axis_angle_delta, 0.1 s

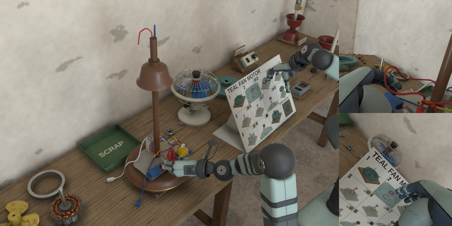R 499 -242 313, 0 0 -100, 100 0 0, 81, tips 13 -10 103, 18 89 104, 3 90 105, -11 90 102. L 532 251 176, 91 -6 -42, -14 -98 -16, 34, tips 13 -16 104, 20 -62 105, 6 -63 105, -8 -34 56. Camera -163 769 1060, 63 -47 -61, -60 -80 0

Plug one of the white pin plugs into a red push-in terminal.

right position: 0.0 0.0 0.0; rotation: 0.09 -0.05 -0.99 0.1
left position: 0.3 1.0 0.0; rotation: 0.51 0.82 0.24 12.5; gripper: 3.4; thumb: 0.0 0.1 0.0; index: 0.0 0.0 0.0; middle: 0.0 -0.1 0.0; ring: 0.0 0.0 0.0
